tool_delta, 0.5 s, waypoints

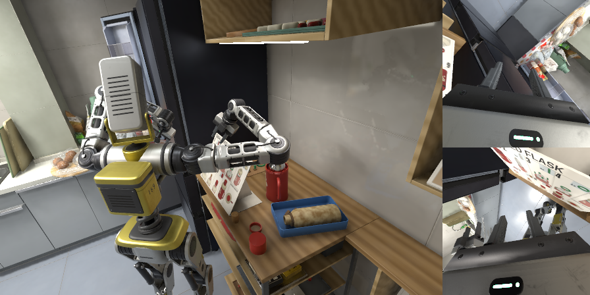R -72 463 1011, -50 81 31, 69 59 -43, 42. L -371 461 1085, -40 70 59, -75 -62 22, 58. Base. Camera 1630, -5 46 89, 99 12 0

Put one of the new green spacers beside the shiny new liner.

R555518497483504559487 L500500500
